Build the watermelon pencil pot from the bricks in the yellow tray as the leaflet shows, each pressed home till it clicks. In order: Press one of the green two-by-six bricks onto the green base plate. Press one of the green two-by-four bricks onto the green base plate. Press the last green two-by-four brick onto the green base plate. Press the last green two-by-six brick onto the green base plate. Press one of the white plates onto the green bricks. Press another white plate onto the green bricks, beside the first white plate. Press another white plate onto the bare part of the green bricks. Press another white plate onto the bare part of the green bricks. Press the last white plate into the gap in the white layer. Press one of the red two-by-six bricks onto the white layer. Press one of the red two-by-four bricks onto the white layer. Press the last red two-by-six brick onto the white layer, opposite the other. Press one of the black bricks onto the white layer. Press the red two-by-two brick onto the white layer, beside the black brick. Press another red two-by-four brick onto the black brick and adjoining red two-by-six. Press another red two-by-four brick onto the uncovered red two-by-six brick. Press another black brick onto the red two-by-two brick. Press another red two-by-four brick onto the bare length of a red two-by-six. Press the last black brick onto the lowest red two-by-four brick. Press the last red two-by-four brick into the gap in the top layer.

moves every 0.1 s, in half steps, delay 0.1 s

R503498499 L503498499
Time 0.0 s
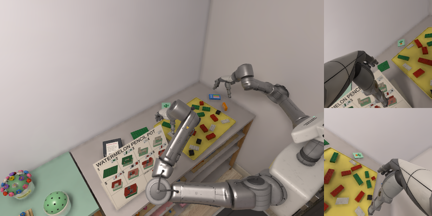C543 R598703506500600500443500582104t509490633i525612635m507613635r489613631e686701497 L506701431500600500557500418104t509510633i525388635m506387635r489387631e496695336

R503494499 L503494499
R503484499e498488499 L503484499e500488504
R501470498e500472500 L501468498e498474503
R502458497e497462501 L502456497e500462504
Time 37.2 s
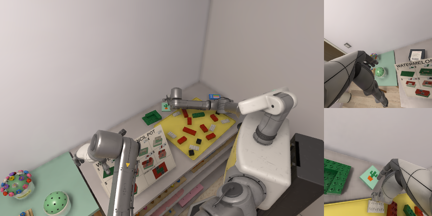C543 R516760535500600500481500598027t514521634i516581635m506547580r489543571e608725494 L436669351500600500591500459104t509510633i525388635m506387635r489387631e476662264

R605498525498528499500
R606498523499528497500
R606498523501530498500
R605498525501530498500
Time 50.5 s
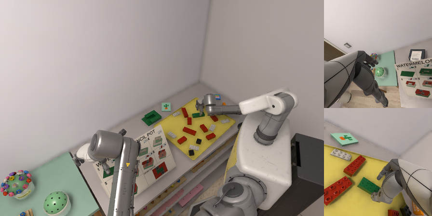C543 R570767525500600500481500598027t514521634i516581635m507547580r489543571e662719481 L436669351500600500591500459104t509510633i525388635m506387635r489387631e476662264

R499522497t501505500i500495500
R501514498
R501506498i500495500
Rt501503500i500495500
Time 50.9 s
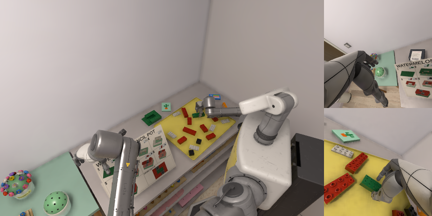C543 R569771524500600500480500598022t514524634i517577636m507547580r489543571e662721479 L436669351500600500591500459104t509510633i525388635m506387635r489387631e476662264

Rt501503500i500495500
Rt501503500i500495500
Rt500500501i500495500
R501496498t500504499i500495498
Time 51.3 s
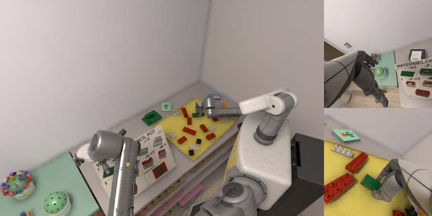C543 R569772524500600500480500598017t515527634i517572636m507547580r489543571e662721479 L436669351500600500591500459104t509510633i525388635m506387635r489387631e476662264

R501486498t501514497i502486496m500500498r500501497
R499470497500498500500t502524493i503479493m500500496r500500497
R488450497500492500500t502525492i503478492r500500497
R476438496500486500500t502525492i503477492m500500497r500500497e489466534
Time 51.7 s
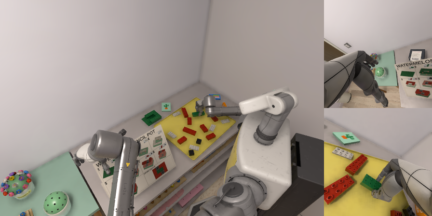C543 R569767524500600500479500598015t515528634i517570635m507547577r489544569e662720480 L436669351500600500591500459104t509510633i525388635m506387635r489387631e476662264

R457454494500474500500t502525493m500500497r500500497
R440478493500466500500t502524493m500500497r500500497
R433492492498462499500t502524493m500500497r500501497
R432496489497462501500t502524493m500500497r500501497
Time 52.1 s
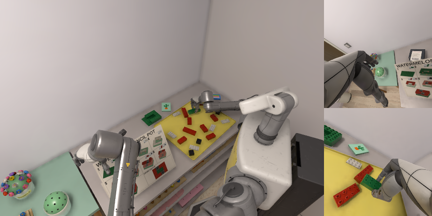C543 R558760523501600501459500591014t515528634i516570635m507547573r489544565e658714487 L436669351500600500591500459104t509510633i525388635m506387635r489387631e476662264

R434498490499462502500t502524493m500500497r500501497
R434498490501462503500t502524492m500500497
R434496490499462502500t502524492m500501497r500501498
R432496489499460502500t502524493
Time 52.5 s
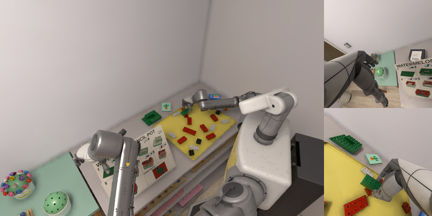C543 R543760521500600500435500576014t515528634i516570635m507547569r489545562e650712493 L436669351500600500591500459104t509510633i525388635m506387635r489387631e476662264

R432498489499460502500t501524493m500501499r500502499
R432498489499462502500t501524493
R433496492499462502500t501524493
R433496492501462503500t501524493
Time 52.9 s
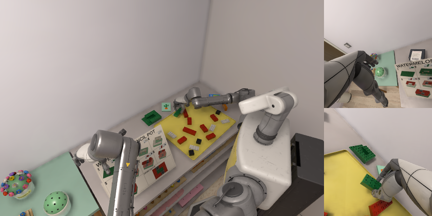C543 R528759519501600500415501553015t515528634i516570635m507548568r489547560e640710499 L436669351500600500591500459104t509510633i525388635m506387635r489387631e476662264

R432496489501462503500t501524493
R432498489499462502500t501524492
R432496489499462502500t501524492
R432496489499462502500t501524493
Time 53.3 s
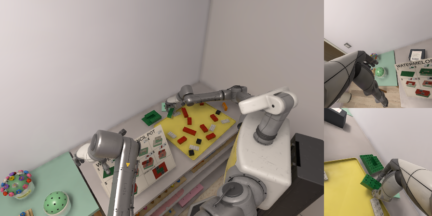C543 R513759518500600500404500527015t515528634i516570635m507548568r489547560e627707503 L436669351500600500591500459104t509510633i525388635m506387635r489387631e476662264

R432496489500462500500t501524493
R432496489500462500500t501524493
R434496490499462502500t501524492
R434496490499462502500t501524492
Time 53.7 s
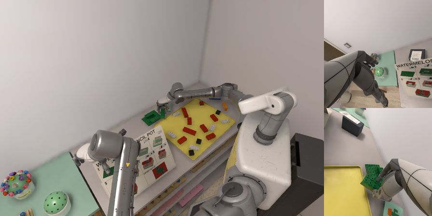C543 R498759516501600500400501498015t515528634i516570635m507548568r489547560e612704506 L436669351500600500591500459104t509510633i525388635m506387635r489387631e476662264

R433496492499462502500t501524492
R432496489502462501500t500524493
R432496489502462501500t500524493
R434496490500462500500t500524493
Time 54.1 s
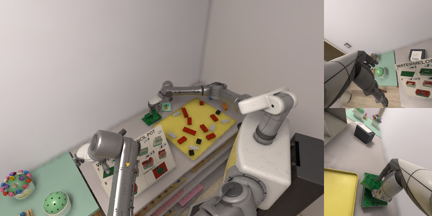C543 R482759514500600500405500469015t515528634i516570635m507548568r489547560e593702506 L436669351500600500591500459104t509510633i525388635m506387635r489387631e476662264

R439504490500464500500t500524492
R447512492502470501500t500524492
R466520493502480501500t500524492
R486522496502490501500t500524493
